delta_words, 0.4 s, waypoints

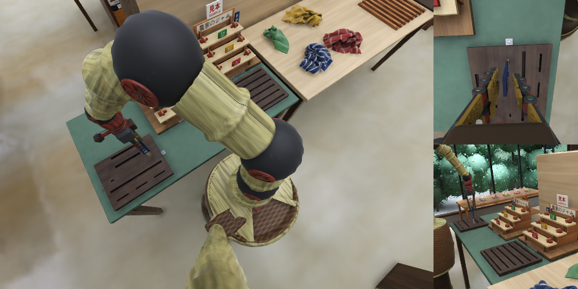R -343 745 291, 1 100 0, 57 0 -82, 26. Base. Camera 911, 0 93 36, 100 0 0

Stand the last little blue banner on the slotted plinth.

R right 0 close 26 B500500500
